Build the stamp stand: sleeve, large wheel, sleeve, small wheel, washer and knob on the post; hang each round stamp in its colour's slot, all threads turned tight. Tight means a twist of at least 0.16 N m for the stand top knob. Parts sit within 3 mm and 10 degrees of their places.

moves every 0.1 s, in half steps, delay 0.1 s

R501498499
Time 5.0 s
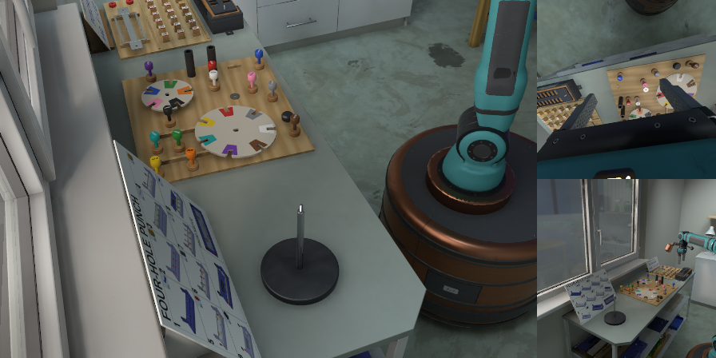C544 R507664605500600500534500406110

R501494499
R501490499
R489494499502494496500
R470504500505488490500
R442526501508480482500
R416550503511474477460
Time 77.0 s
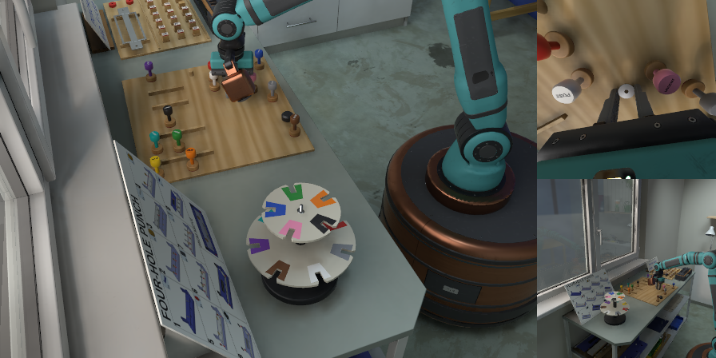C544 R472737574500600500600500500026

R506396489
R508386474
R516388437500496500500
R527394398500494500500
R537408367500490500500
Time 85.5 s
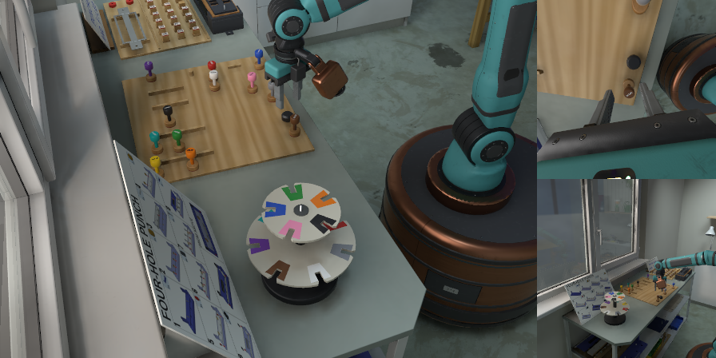C544 R508717540500600499576501565045

R499540525
R501524510
hold
R503502500
hold
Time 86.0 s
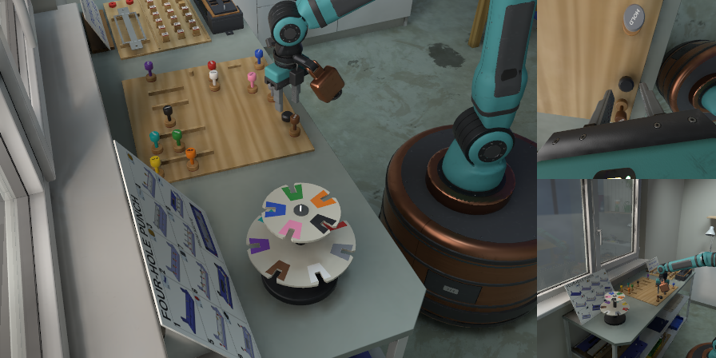C544 R508726548500600500576500565045

hold
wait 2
R501498499500498500500
R502498496
hold
hold
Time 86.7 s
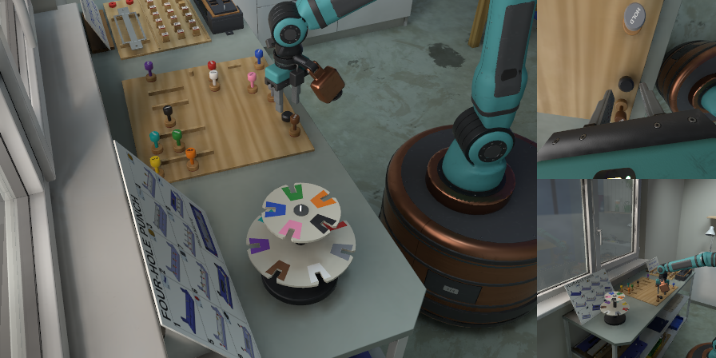C544 R508726547500600500575500566045

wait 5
R503502500500504500500
R501510499500506500500
R501528499500506500500
R501544499500506500500
R503548500
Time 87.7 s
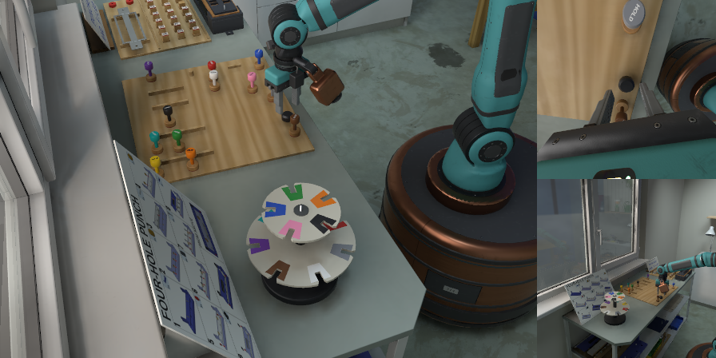C544 R508728547500600500577500564045

R503542500
R501526501
R503516500500500500460
R501506499500500500460
R501500499500500500460
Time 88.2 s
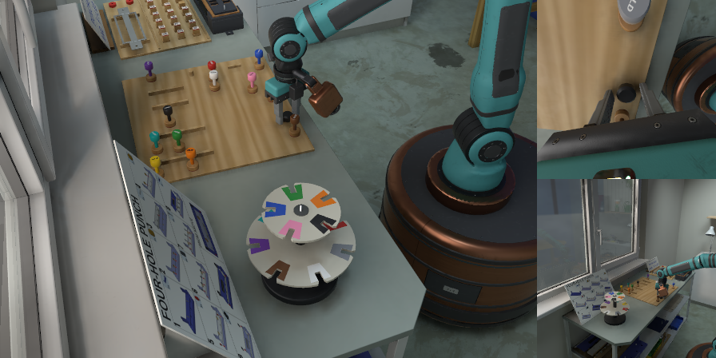C544 R508736547500600500578500562039

hold
hold
R500492500
R501482499
R502454496
R503424489500496500500
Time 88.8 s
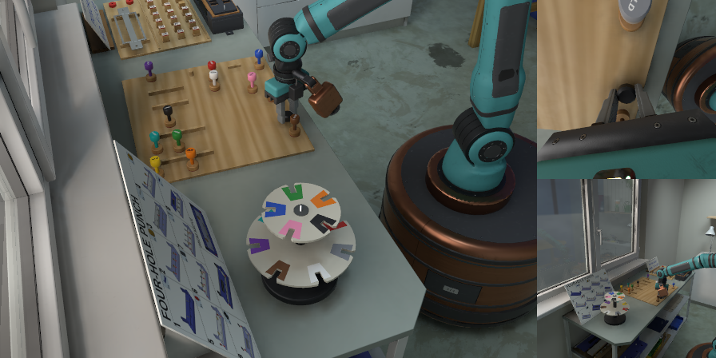C544 R508736547500600500578500562030

R504396459500490500500
R504384421500482500500
R506386384500472500500
R507396362500460500500
R508406347500448500500
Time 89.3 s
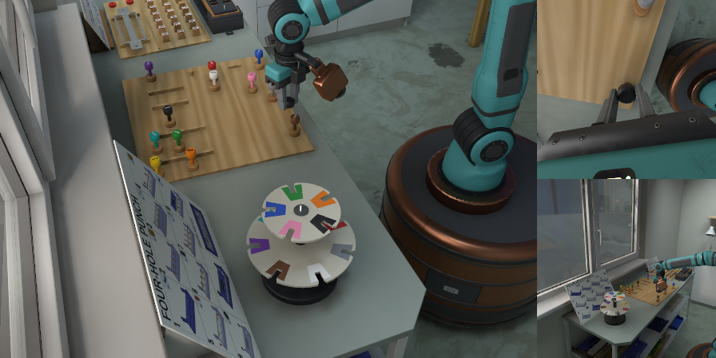C544 R508716536500600500572500569030

R508416339500440500500
R507422335499436499500
R507428332497434500500
R507432329497432500500
R507436329497432500500
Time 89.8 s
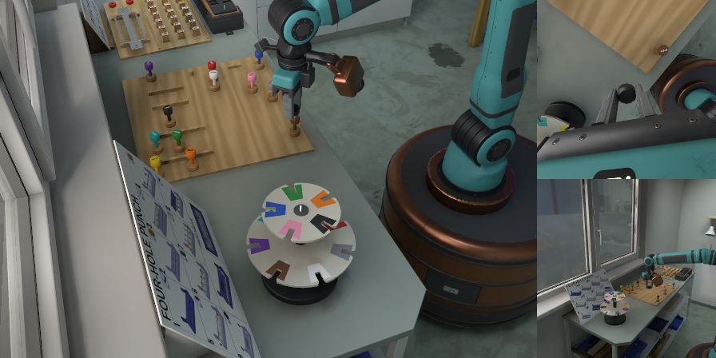C544 R510699504500600501538499592030

R508440326500432500500
R508444326500432500500
R506446325500432500500
R509450325497434500500
R508454323497438500500
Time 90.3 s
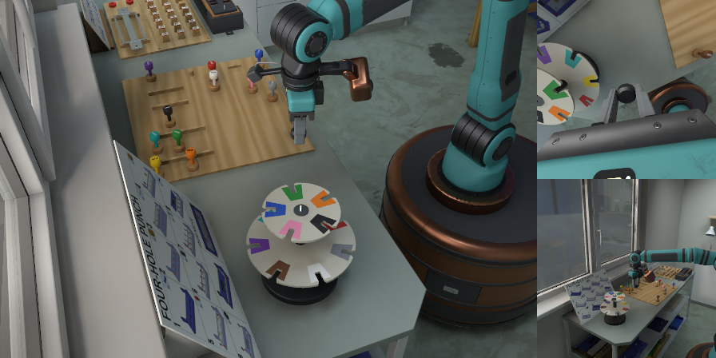C544 R511686468500600501491499600030

R509460328497442500500
R505472342499452499500
R506486366499464499500
R503506408499478501500
R504522448499488501500
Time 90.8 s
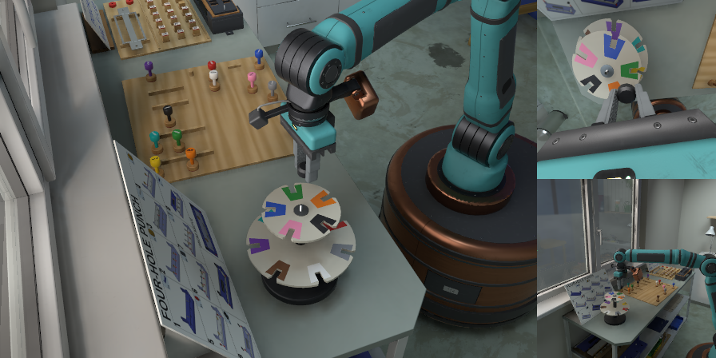C544 R513679433500600501453500589030

R503524479
R503518494
hold
hold
hold
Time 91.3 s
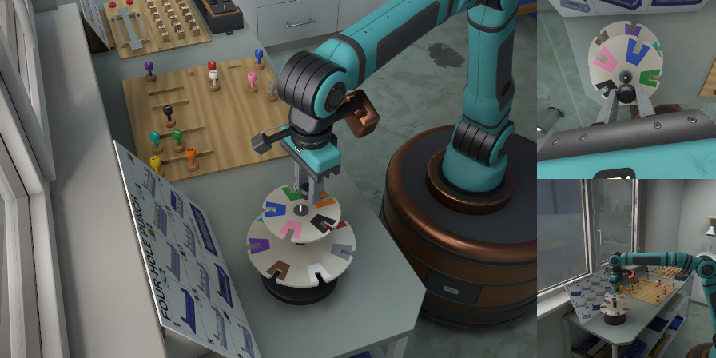C544 R513683426500600500449500586030

hold
hold
hold
R500496506
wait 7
R497500500
R493506498
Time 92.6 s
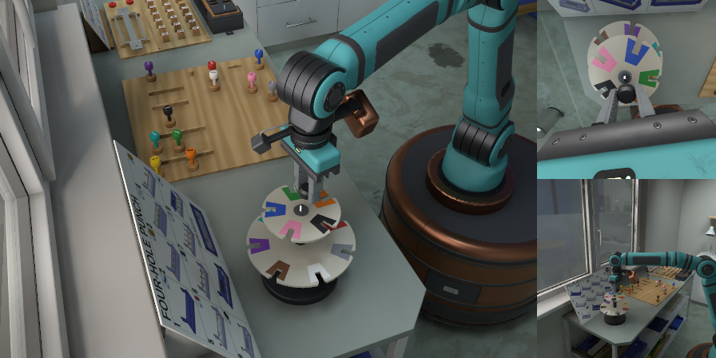C544 R513683427500600500449500586030

R488514495
R486520494
R489522497
R494518500
R499514501
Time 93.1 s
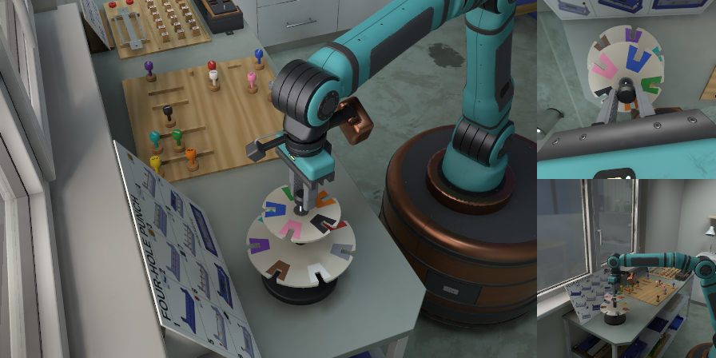C544 R511687425500600500449500586030

R501514501
R501516501
R501518501
hold
hold
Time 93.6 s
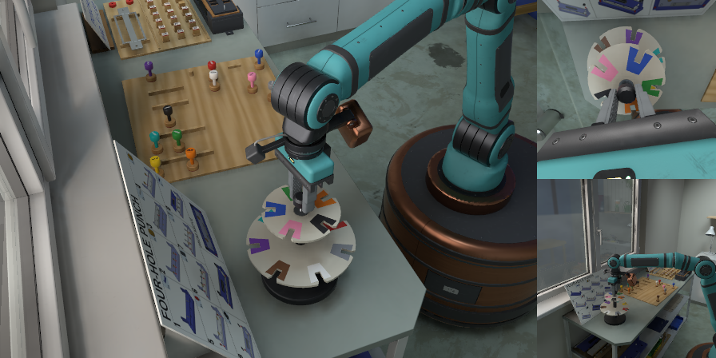C544 R511688425499600500449500586030

hold
R503500503500542500500
R503500503500586500500
R503500503500620500500
R503500503500630500500
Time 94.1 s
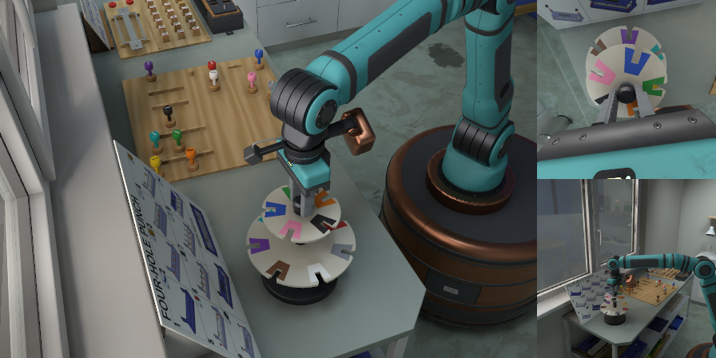C544 R510690425500600500466500594030

R503500503500634500500
R503500503500634500500
R503500503500634500500
R503500503500634500500
R503500503500636500500
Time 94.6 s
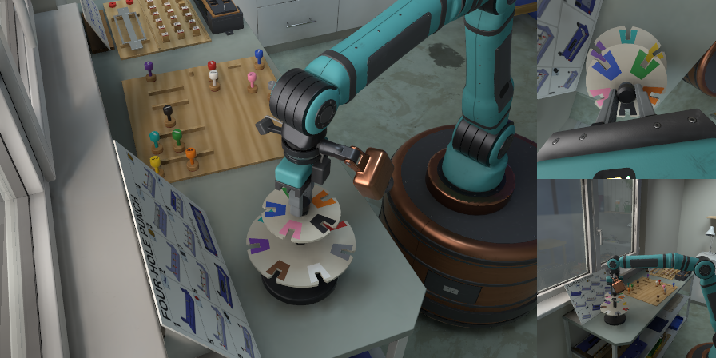C544 R510690425500600500557500582029

R503500503500636500500
R503500503500636500500
R503500503500634500500
R503500503500634500500
R503500503500634500500
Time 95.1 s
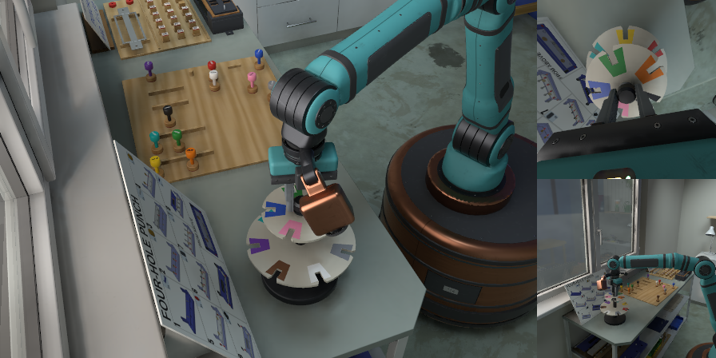C544 R510690425500600500600500499029

R503500503500636500500
R503500503500636500500
R503500503500636500500
R503500503500634500500
R503500503500634500500
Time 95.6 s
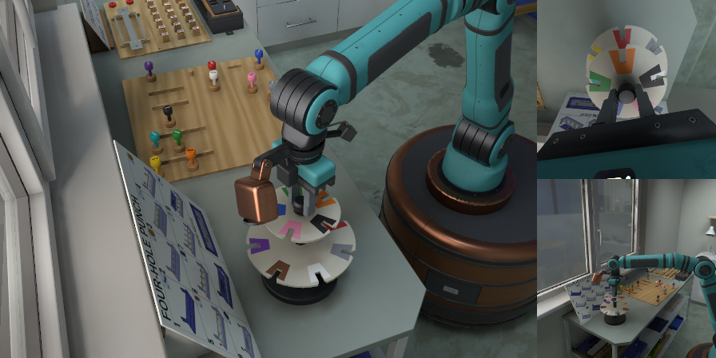C544 R510690425500600500556500417029

R503500503500634500500
R503500503500636500500
R503500503500636500500
R503500503500636500500
R503500503500636500500
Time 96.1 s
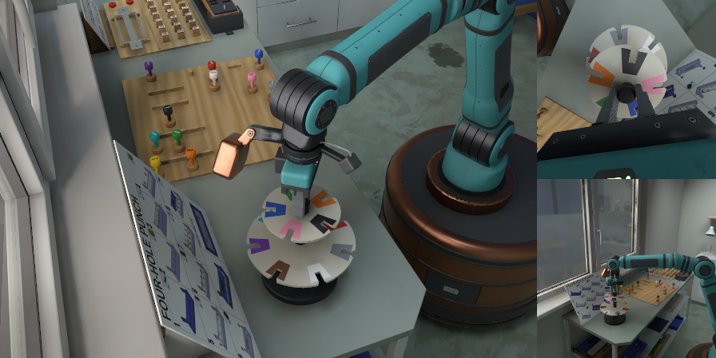C544 R511690425500600500463500407029

R503500503500634500500
R503500503500634500500
R503500503500634500500
R503500503500636500500
R501500504500636500500
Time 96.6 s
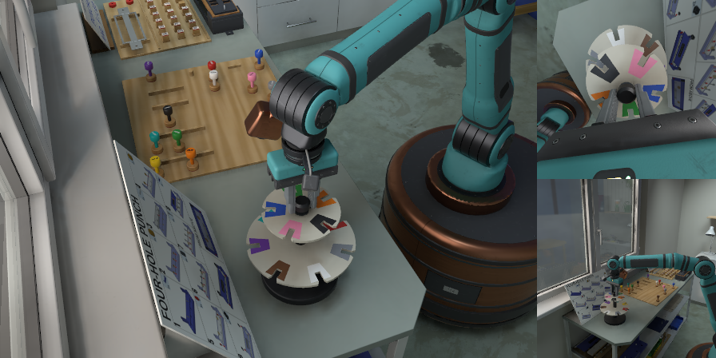C544 R510690425500600500402500478029

R501500504500628500500
R501500504500592500500
hold
hold
hold
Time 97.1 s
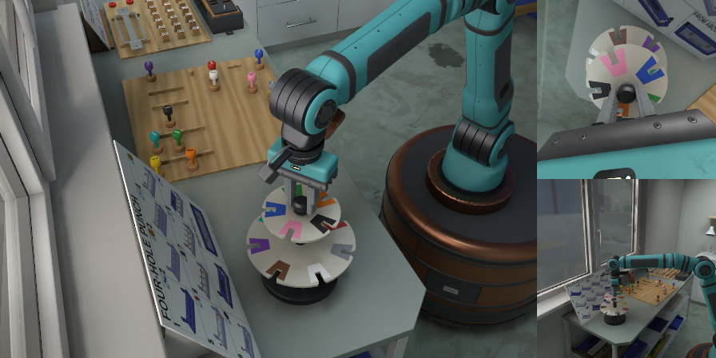C544 R510690425500600500415500552029

hold
hold
R501496501
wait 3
R500496503500500500510
hold
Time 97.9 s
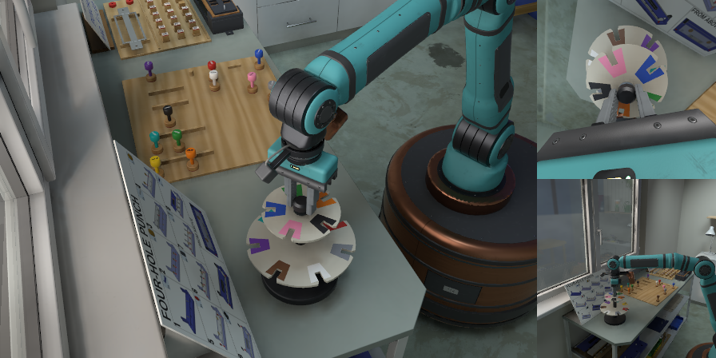C544 R510690425500600500416500554030

hold
R503496503
R503498503500484500500
R503498503500442500500
R503500503500400500500
R501500504499372501500
